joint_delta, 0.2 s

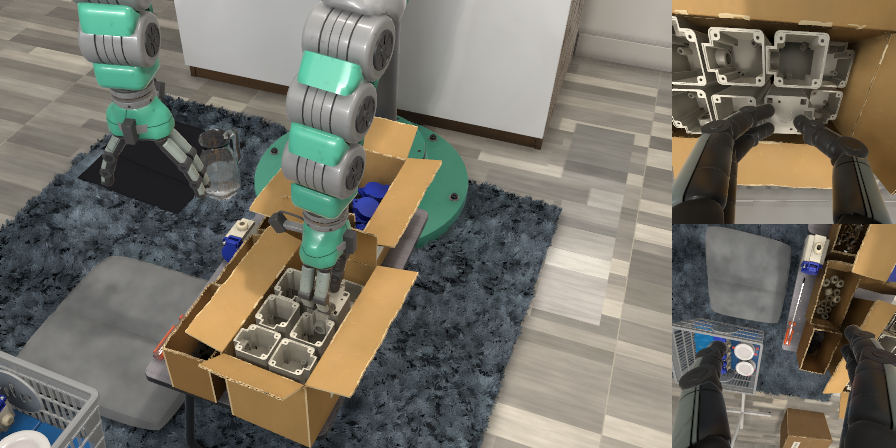R joints 3 25 -5 19 5 9 -93, 662 -191 527, 0 0 -100, -7 100 0, 126, tips 0 -75 146, 12 74 147, -12 74 147. L joints 4 35 -9 6 -6 17 5, 745 95 428, 0 0 -100, -98 22 0, 20, tips 0 19 146, 12 -18 147, -12 -18 147. Camera 1454 277 1236, -72 -17 -68, -21 98 -2

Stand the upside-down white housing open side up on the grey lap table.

L502495498509503492502501t500500500i500500500m500500500
